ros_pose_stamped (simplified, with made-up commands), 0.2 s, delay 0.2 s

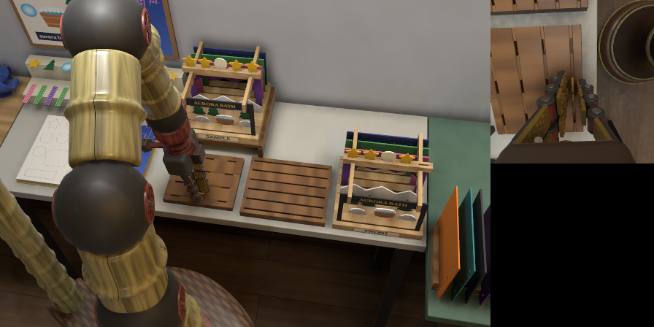R 349 286 46, 6 -9 -99, -83 -55 0, 13. Base. Camera -62 -368 1172, 39 45 -81, 70 -71 -6
pose: {position: {x: 0.3485, y: 0.2862, z: 0.0460}, orientation: {x: 0.880, y: -0.472, z: 0.047, w: 0.026}}
gripper: {position: 0.0130}
base: {forward: 0.0000, left: 0.0000, turn_left: 0.000}

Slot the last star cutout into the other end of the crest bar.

pose: {position: {x: 0.3488, y: 0.2863, z: 0.0443}, orientation: {x: 0.880, y: -0.472, z: 0.047, w: 0.025}}
gripper: {position: 0.0000}
base: {forward: 0.0002, left: 0.0001, turn_left: 0.000}
